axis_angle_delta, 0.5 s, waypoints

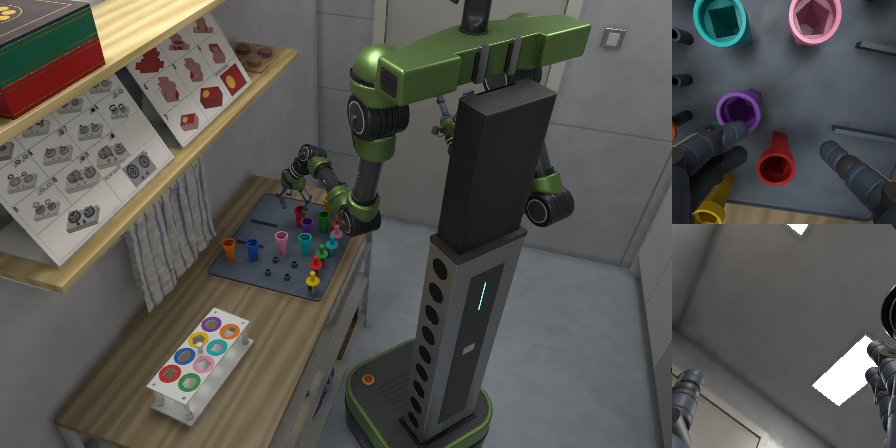R 304 -222 1351, 20 -1 98, -98 1 20, 126, tips 0 -75 146, 12 74 147, -12 74 147. L 537 239 908, 0 1 -100, 69 72 0, 58, tips 0 38 146, 12 -37 147, -12 -37 147. Base. Camera -906 925 2122, 67 -40 -63, -51 -86 1

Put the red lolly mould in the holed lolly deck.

right position: 0.0 0.0 0.0; rotation: -0.39 -0.92 0.04 0.1; thumb: 0.0 0.0 0.0; index: 0.0 0.0 0.0; middle: 0.0 0.0 0.0
left position: 3.7 -4.3 -0.4; rotation: -0.03 -0.01 -1.00 12.0; gripper: 5.8; thumb: 0.0 0.0 0.0; index: 0.0 0.0 0.0; middle: 0.0 0.1 0.0
base: 0.1 0.0 0.0
